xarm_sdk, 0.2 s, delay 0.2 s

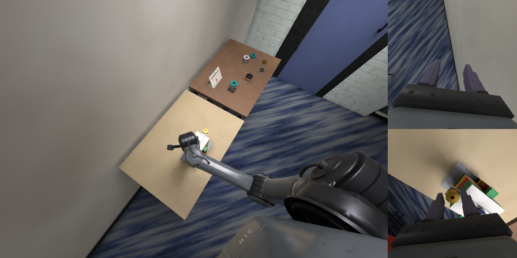R 395 -168 189, -1 1 -100, 89 -46 -1, 40. L 305 766 418, 3 65 -76, 100 -4 0, 54. Base. Head -41 65. Camera 206 -40 1020, 32 -27 -91, -65 -76 0
right.set_servo_cartesian([394.8, -168.4, 189.4, -179.4, -0.1, 62.9])
right.set_gripper_position(360)
left.set_servo_cartesian([304.5, 765.6, 418.0, 180.0, -40.7, 87.7])
left.set_gripper_position(488)
base.move(0.0, 0.0, 0.0)
head.move(-40.8, 65.3)

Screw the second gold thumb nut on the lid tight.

right.set_servo_cartesian([395.0, -167.7, 189.3, -179.3, -0.6, 116.9])
left.set_servo_cartesian([304.4, 765.8, 418.2, 180.1, -40.6, 87.5])
